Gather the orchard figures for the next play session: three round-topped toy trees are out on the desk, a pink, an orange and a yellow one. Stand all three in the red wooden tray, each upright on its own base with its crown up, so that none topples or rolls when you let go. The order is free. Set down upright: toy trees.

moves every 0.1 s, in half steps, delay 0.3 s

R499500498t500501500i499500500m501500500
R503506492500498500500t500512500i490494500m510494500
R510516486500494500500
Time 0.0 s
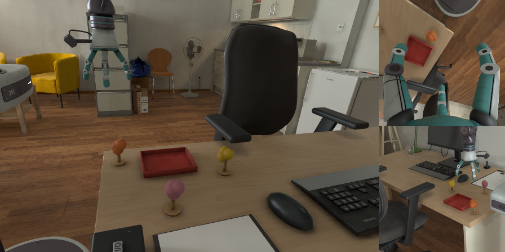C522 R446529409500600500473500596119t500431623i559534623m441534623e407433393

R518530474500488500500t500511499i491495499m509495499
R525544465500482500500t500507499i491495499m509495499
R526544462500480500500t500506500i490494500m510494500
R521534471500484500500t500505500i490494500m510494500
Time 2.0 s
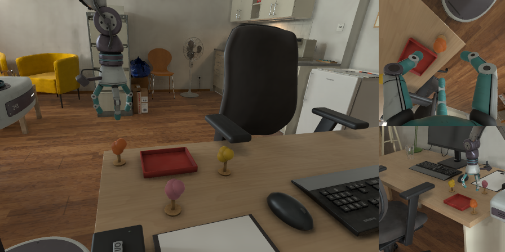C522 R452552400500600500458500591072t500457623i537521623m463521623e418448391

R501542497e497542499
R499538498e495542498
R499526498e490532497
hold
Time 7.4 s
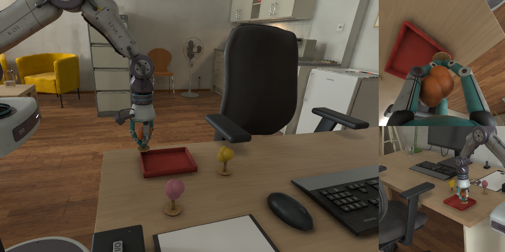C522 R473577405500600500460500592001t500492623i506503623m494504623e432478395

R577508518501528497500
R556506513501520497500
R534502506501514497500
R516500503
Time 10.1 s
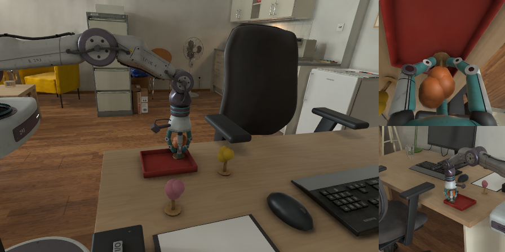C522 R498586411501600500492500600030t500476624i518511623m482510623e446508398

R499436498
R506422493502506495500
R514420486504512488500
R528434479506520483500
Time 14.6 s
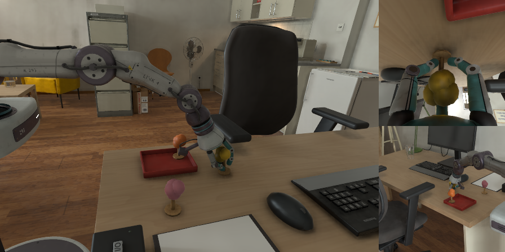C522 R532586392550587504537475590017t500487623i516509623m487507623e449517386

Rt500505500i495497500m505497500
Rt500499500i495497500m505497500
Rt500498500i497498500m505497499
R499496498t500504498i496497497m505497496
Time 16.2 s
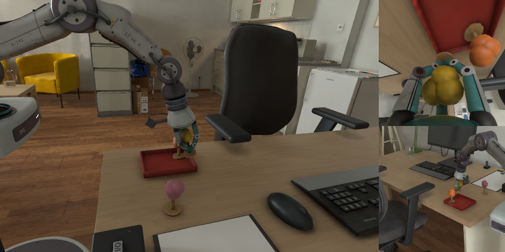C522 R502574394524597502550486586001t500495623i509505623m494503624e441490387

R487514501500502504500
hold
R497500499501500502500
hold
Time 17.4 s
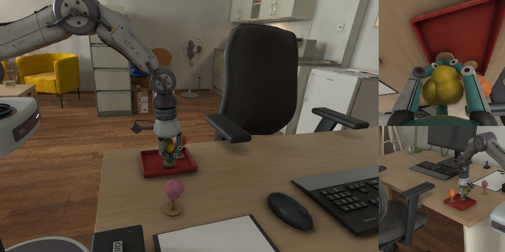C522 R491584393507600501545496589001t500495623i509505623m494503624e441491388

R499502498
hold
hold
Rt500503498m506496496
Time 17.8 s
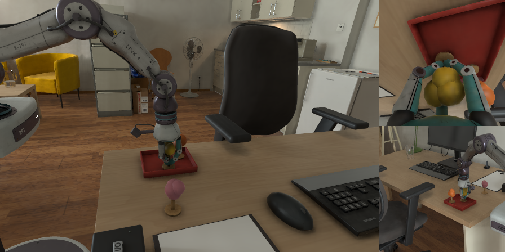C522 R491586393507600501543497590001t500495623i509505623m494503624e442493388

Rt500493501i503502500m497501499
R499500498t500480502i518510501m481511501
Rt500466501i527516501m470517500
Rt500472500i525514500m472516500
Rt500479498
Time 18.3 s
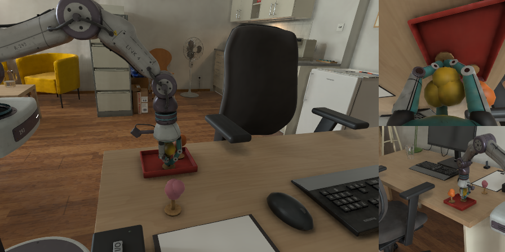C522 R491586393507600501543497590002t500494623i509505623m494504623e442493388

Rt500488499
Rt500491499
Rt500494499
hold
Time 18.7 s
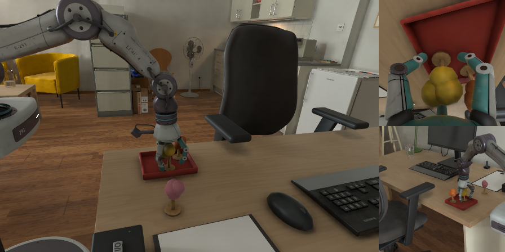C522 R491586393507600501543497590064t500462624i534520624m466520624e442493388

hold
Rt500499500
hold
R498498501t500500501
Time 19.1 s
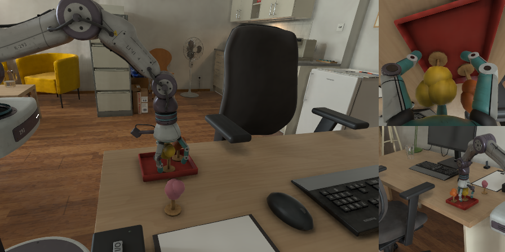C522 R491586393507600501543497590074t500454622i537521623m463521623e442493388

R496496501500498500500t500501501
R497492503t500502501
R497486503t500503500
R499480503
R498472501
R498456501
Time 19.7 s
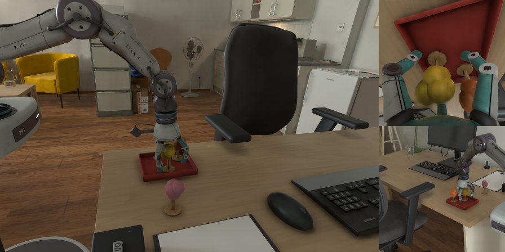C522 R491585394507600501542497590074t500455623i537521623m463521623e442493388

R499440496500498500500
R501422487500492500500
R504416471498484501500
R507434444497476503500
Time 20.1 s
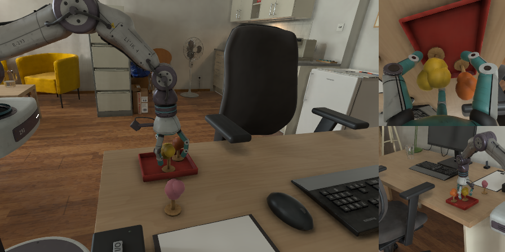C522 R491580394507600501542497590073t500457623i537521623m463521623e440489388

R510460419498470505500
R513486403498466505500
R513500399498466505500
R514506396500466504500
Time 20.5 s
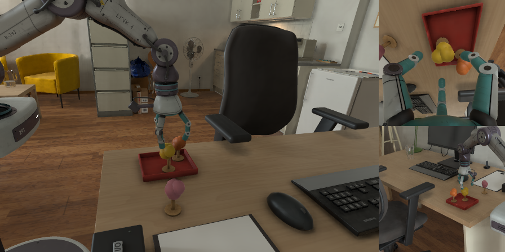C522 R492565389506600500533498594073t500457623i537521623m463521623e437482385

R513508399499468503500
R511508406501470502500
R510508419501474502500
R506504442501480502500
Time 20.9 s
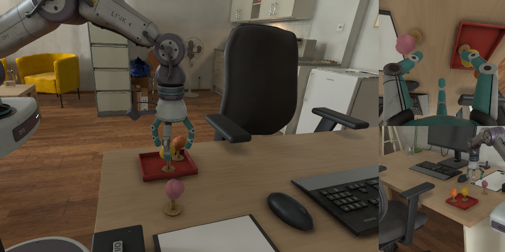C522 R494563369502600500510500600073t500457623i537521623m463521623e439487374

R504502464500488500500
R501500485
R500500496
R500498500500500500500
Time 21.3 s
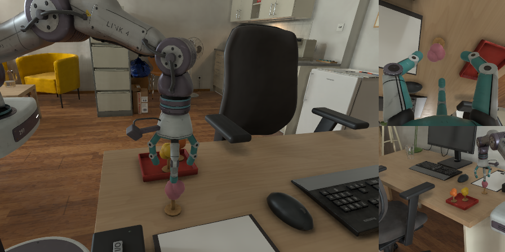C522 R496565352500600500491500600073t500457623i537521623m463521623e442494365

hold
hold
R497500499
hold
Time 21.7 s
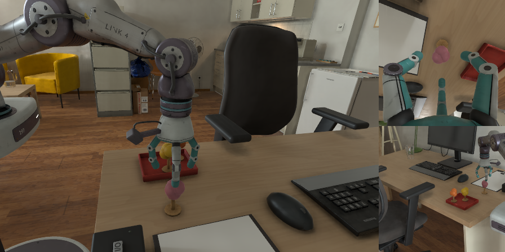C522 R497565350500600500489500599073t500457623i537521623m463521623e442496364

R498516501500504500500t500505500i496497500m504498500
R499546503500510500500
R499576503500514500500t500505500m504498500
R498592501500516500500t500505500i496498500m504497500
R498584501500514500500t500505500i496498500m504497500
R498560501499510498500t500505500i496498500m504497500
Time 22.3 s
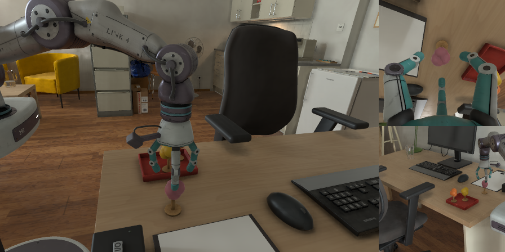C522 R497569351500600500492500600067t500460623i535520623m465520623e443497364

R500532500499506498500t500505500i496498500m504497500
R497512499t500505500i496498500m504497500
Rt500505500i496498500m504497500
Rt500505500i496498500m505497500
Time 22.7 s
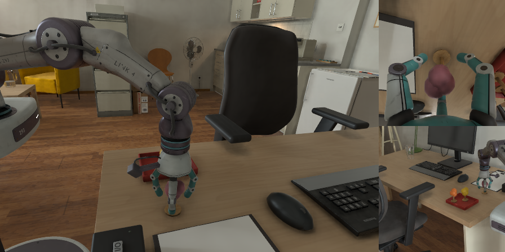C522 R497585351500600500501500600057t500466623i531518623m469518623e445506363

Rt500505500i496498500m505497500
Rt500505500i496498500m505497500
Rt500505500i496498500m505497500
Rt500505500i496498500m505497500
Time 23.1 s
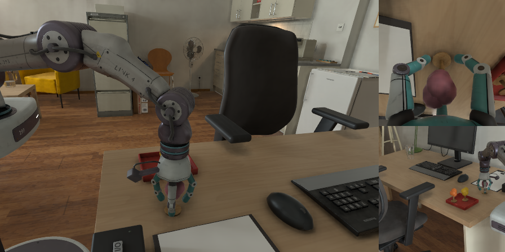C522 R496587351500600500503500600046t500472623i527515623m474515623e445506363

Rt500505500i496498500m505497500
Rt500505500i496498500m505497500
Rt500505500i496498500m505497500
Rt500505500i496498500m505497500
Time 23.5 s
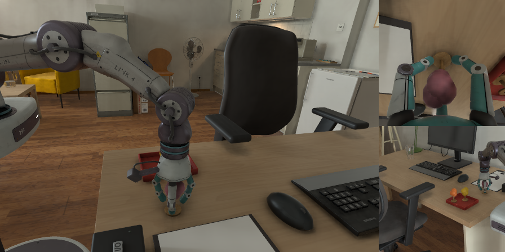C522 R496587351500600500503500600034t500478623i522513623m480512623e445506363

Rt500505500i496498500m505497500
Rt500505500i496498500m505497500
Rt500505500i496498500m505497500
Rt500505500i496498500m505497500
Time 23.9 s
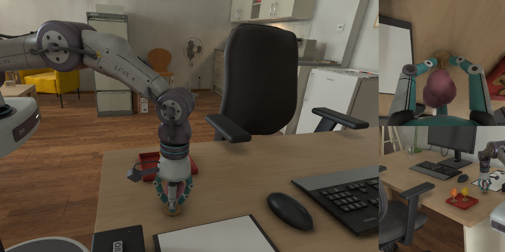C522 R496587351500600500503500600023t500484623i518511623m485509623e445506363

Rt500505500i496497500m505497500
Rt500505500i496497500m505497499
Rt500505500i495497500m505497499
Rt500505500i495497500m505497499
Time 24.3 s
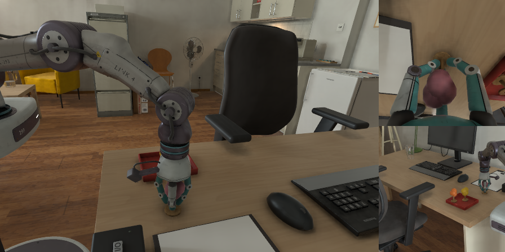C522 R496587351500600500503500600012t500490623i514508623m491505624e445506363

Rt500501500i499499500m501499500
Rt500503498i496498497m504498497
hold
hold
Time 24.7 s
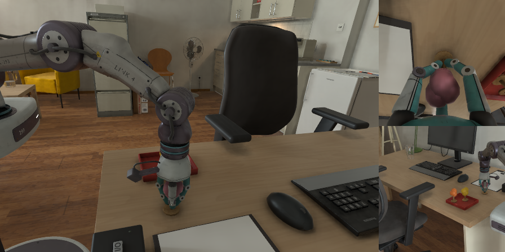C522 R496587351500600500503500600002t500494624i510506624m495503624e445506363

hold
R498498501
hold
hold
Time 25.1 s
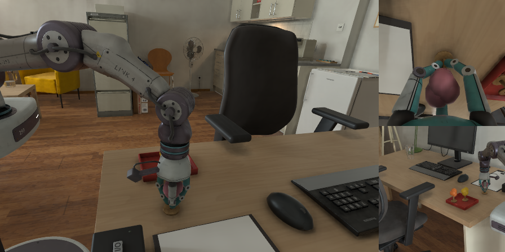C522 R496587351500600500503500600002t500495623i510506623m495503623e445506363

hold
R498486501i495497498
R499472503m504498498
R493448511500498500500m504498498
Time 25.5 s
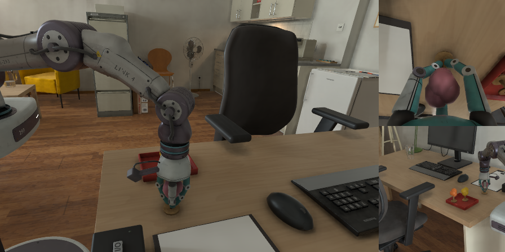C522 R496587351500600500503500600001t500495623i510506623m495503623e445506363

R487428526m504498498
R475422548500494500500
R470426567500492500500
R465438582500490500500
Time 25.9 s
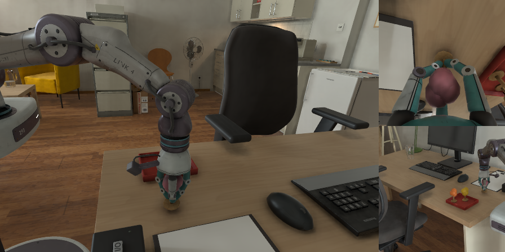C522 R496582352500600500502500600001t500495623i510506623m495503623e444502364

R461448590501488502500
R458458593501486502500
R457466595501486502500
R456480598501488502500
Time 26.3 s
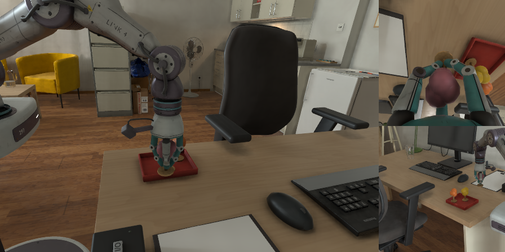C522 R491567364501600500497500600001t500495623i510506623m495503623e439486372

R458496597501488502500
R461526590500488500500
R467554577500488500500
R479572551500490500500
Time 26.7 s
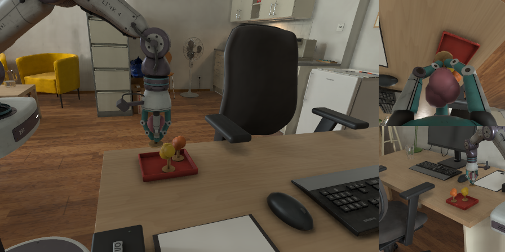C522 R483561384500600500488500599001t500495623i510506623m495503623e432476382

R487574526
R495558508
R496538501
R497516499500500500500
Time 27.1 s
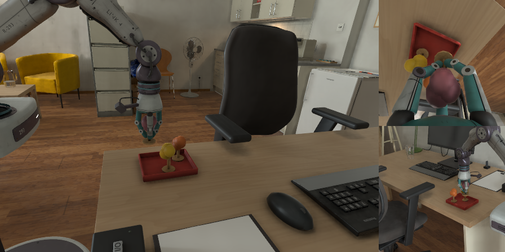C522 R476570400500600500480500598001t500495623i510506623m495503623e432477391

hold
R499498498i495497497m504499498
hold
hold
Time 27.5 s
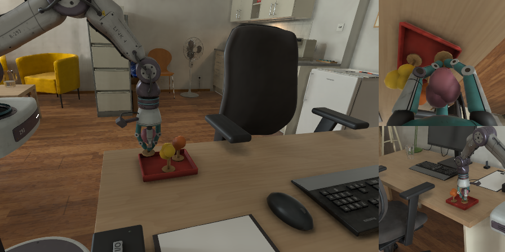C522 R476579401500600500480500598001t500495623i510506623m495503623e435482393

hold
hold
R500500496
hold
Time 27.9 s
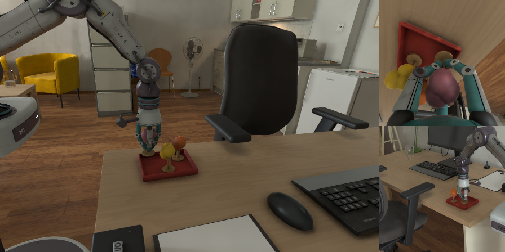C522 R476579401500600500480500598001t500495623i510506623m495503623e435482393

hold
hold
R504512499500506500500
R507526497500512500500m504499499
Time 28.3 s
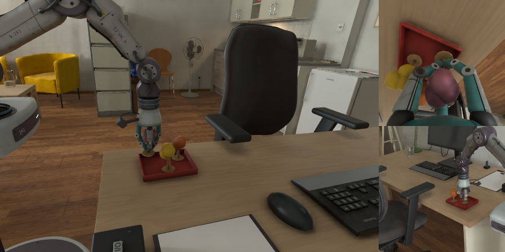C522 R476579401500600500480500598001t500495623i510506623m495503623e435482392

R507532497500512500500
R503526497500508500500t500503498m504499498
R499518498
R499512498
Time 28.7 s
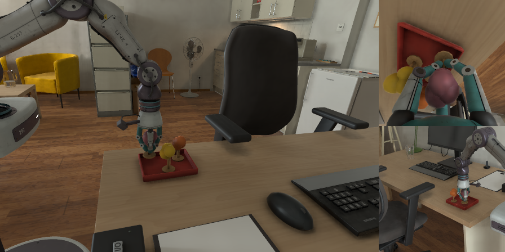C522 R477581401500600500483500599001t500495623i510506623m495503623e437484393

hold
hold
hold
R497500499t500501499i498499499m502500499
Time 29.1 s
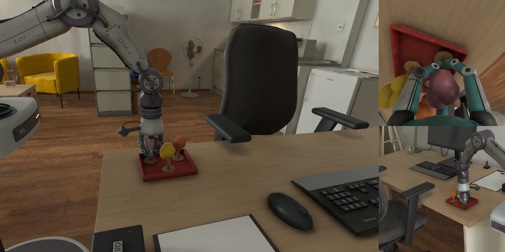C522 R477586401500600500487500599001t500495623i510506623m495503623e438487393

R497502499t500499500i499500500m501500500
Rt500498500i502501500m498501500
Rt500496500i504502500m496502500
R499498498t500488500i510506500m489506500
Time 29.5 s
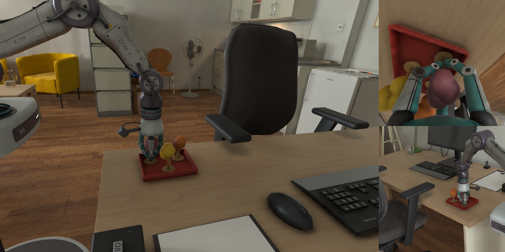C522 R477586401500600500487500599001t500495623i510506623m495503623e439487393

R497496499t500477501i519511500m479512500
R496490500t500472501i527516500m472516500
R494486500t500474500i520512500m477514500
R496482500i511506500
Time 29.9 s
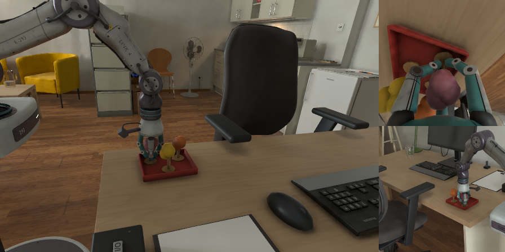C522 R477586401500600500487500599010t500490623i514508623m491505623e439487393

R496474500500498500500
R497456499
R499438498
R499418496
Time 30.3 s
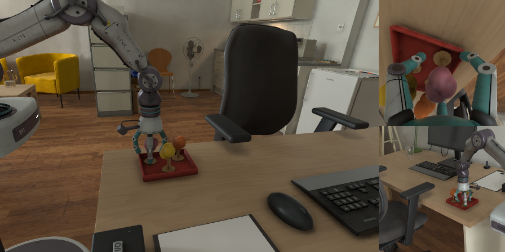C522 R476584401500600500487500599069t500460623i537521623m465520623e437485393

R497404497
R488398496
R476402494
R462416491
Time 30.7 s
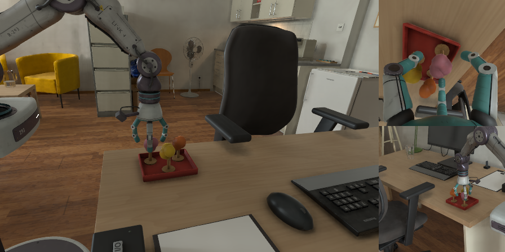C522 R476572401500600500486500599072t500457623i537522623m463521623e433478392

R455434487
R462456489
R474474493
R488488496
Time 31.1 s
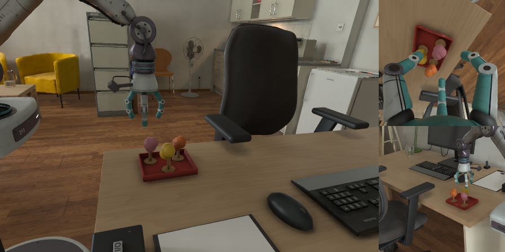C522 R472553400500600500486500599073t500457623i537522623m463521623e423468390

R495496498
hold
hold
hold
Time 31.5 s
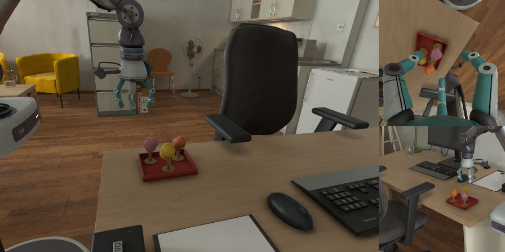C522 R466546399500600500486500599073t500457623i537522623m463521623e416463389

hold
hold
hold
hold
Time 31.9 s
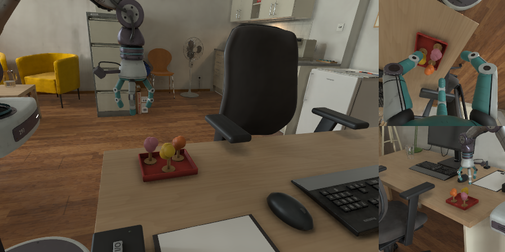C522 R466546399500600500486500599073t500457623i537522623m463521623e416463389

hold
hold
hold
